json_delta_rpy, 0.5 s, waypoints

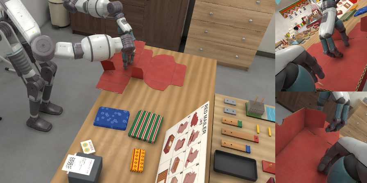R 733 -33 22, 0 0 -100, 3 100 0, 44, tips 22 23 153, 30 87 154, 6 88 154. L 672 145 60, 19 -13 -97, -80 56 -23, 45, tips 21 -24 153, 30 -89 154, 6 -90 154. Base. Camera 1075 -1407 1050, -14 73 -66, 97 25 8

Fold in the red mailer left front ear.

{"right": {"position": {"x": -0.8, "y": -2.2, "z": -23.7}, "rotation": {"roll": 0.5, "pitch": 0.0, "yaw": 0.1}, "grip": 0.24, "thumb": {"thumb_x": 0.1, "thumb_y": 13.1, "thumb_z": -1.1}, "index": {"index_x": -0.9, "index_y": -4.9, "index_z": 0.0}, "middle": {"middle_x": 0.0, "middle_y": -1.0, "middle_z": 0.0}}, "left": {"position": {"x": -21.3, "y": -83.2, "z": 8.6}, "rotation": {"roll": 1.6, "pitch": 3.2, "yaw": -19.4}, "grip": 0.35, "thumb": {"thumb_x": -0.2, "thumb_y": -3.7, "thumb_z": -1.0}, "middle": {"middle_x": 0.0, "middle_y": 0.4, "middle_z": 0.0}}, "base": {"forward": -0.1, "left": 0.0, "turn_left": 0.0}}
